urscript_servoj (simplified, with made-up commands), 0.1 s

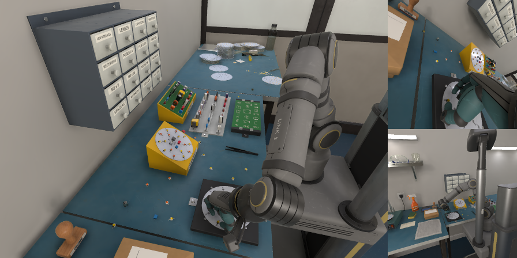R joints -30 24 41 108 -50 79 136, 304 289 17, 0 0 -100, 73 -68 0, 12, tips 14 22 91, 14 57 92, 5 36 62. Torso joints 367. Base. Camera 300 583 488, 18 -80 -58, -97 -22 1
servoj([-0.5218, 0.4156, 0.7239, 1.8871, -0.8682, 1.3807, 2.3658])
rq_move(216)
set_thumb([0.014, 0.022, 0.091])
set_index([0.014, 0.057, 0.092])
set_middle([0.005, 0.036, 0.062])
set_torso([0.367])
set_base([0.000, 0.000, 0.0000])

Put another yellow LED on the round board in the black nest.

servoj([-0.5016, 0.4089, 0.7204, 1.8523, -0.8863, 1.3756, 2.2848])
rq_move(215)
set_thumb([0.014, 0.021, 0.091])
set_index([0.014, 0.057, 0.091])
set_middle([0.005, 0.037, 0.062])
set_base([0.000, 0.000, -0.0004])
